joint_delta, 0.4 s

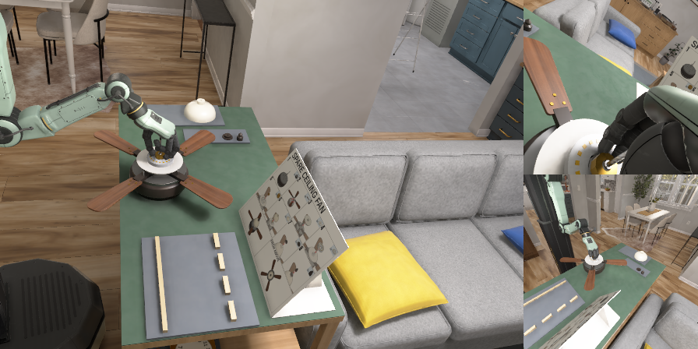R joints 10 -7 126 -7 -83 10, 501 -79 143, 0 0 -100, 93 -37 0, 26, tips 19 32 149, 31 77 150, 8 77 150, -13 48 79. Torso joints 784. Base. Camera 172 -1248 1014, 43 68 -60, 89 -42 16

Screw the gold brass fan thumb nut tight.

R454506492406474642481t504535487i498486494m499484493r500500494 B500500500
